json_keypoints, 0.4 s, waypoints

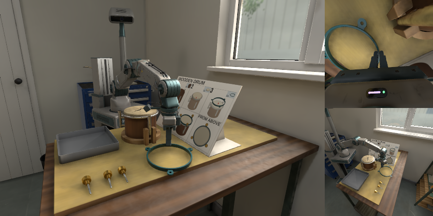R 712 -244 910, 0 -1 -100, -67 74 0, 5. Base. Camera 1157 -791 1252, -63 72 -27, 75 66 0
{"arm": {"points": [712.0, -243.2, 1030.0, 720.4, -253.2, 910.1, 703.6, -234.6, 910.0]}, "base": [0.0, 0.0, 0.000]}

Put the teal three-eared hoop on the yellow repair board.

{"arm": {"points": [711.7, -242.8, 1018.4, 725.5, -258.9, 898.6, 698.7, -229.1, 898.2]}}
